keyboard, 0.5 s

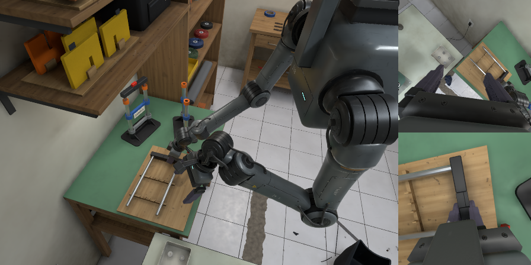R -90 1058 810, -33 94 10, 28 0 96, 24. L -13 716 444, -43 90 -3, -31 -11 94, 94. Base. Camera 1088, 4 73 69, 100 -5 0

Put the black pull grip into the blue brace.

R> d2 r58 w7 i4 q4 j4 x24
